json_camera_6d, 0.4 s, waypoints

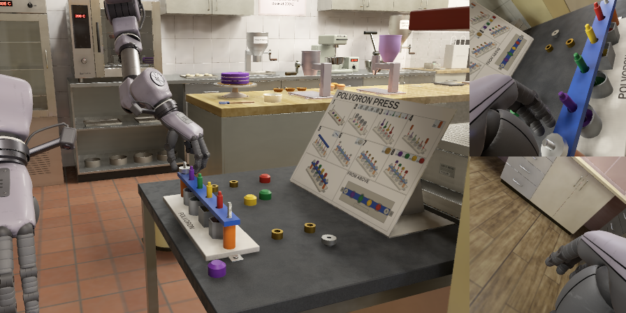R -245 146 520, 0 97 25, 36 24 -90, 96, tips 15 -12 123, 26 105 124, 5 106 125, -16 106 122, -40 102 103. L -123 26 1118, 0 97 25, -93 -10 36, 46, tips 15 -16 124, 23 -77 125, 5 -76 125, -11 -40 65, -27 -38 58. Base. Camera 397, 0 -97 -25
{"right": {"position": [-0.245, 0.146, 0.520], "rotation": [0.931, -0.092, 0.353, 0.365, 0.235, -0.901], "gripper": 0.096, "thumb": [0.015, -0.012, 0.123], "index": [0.026, 0.105, 0.124], "middle": [0.005, 0.106, 0.125], "ring": [-0.016, 0.106, 0.122], "little": [-0.040, 0.102, 0.103]}, "left": {"position": [-0.123, 0.026, 1.118], "rotation": [-0.372, 0.231, -0.899, -0.928, -0.095, 0.359], "gripper": 0.046, "thumb": [0.015, -0.016, 0.124], "index": [0.023, -0.077, 0.125], "middle": [0.005, -0.076, 0.125], "ring": [-0.011, -0.040, 0.065], "little": [-0.027, -0.038, 0.058]}, "base": [0.000, 0.000, 0.000]}

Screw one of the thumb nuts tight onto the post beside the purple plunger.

{"right": {"position": [-0.245, 0.146, 0.520], "rotation": [0.931, -0.092, 0.353, 0.365, 0.236, -0.901], "gripper": 0.096, "thumb": [0.015, -0.012, 0.123], "index": [0.026, 0.105, 0.124], "middle": [0.005, 0.106, 0.125], "ring": [-0.016, 0.106, 0.122], "little": [-0.040, 0.102, 0.103]}, "left": {"position": [-0.123, 0.026, 1.118], "rotation": [-0.073, 0.256, -0.964, -0.997, -0.014, 0.072], "gripper": 0.042, "thumb": [0.015, -0.018, 0.124], "index": [0.023, -0.076, 0.125], "middle": [0.005, -0.076, 0.125], "ring": [-0.012, -0.040, 0.065], "little": [-0.027, -0.038, 0.059]}, "base": [0.000, 0.000, 0.000]}
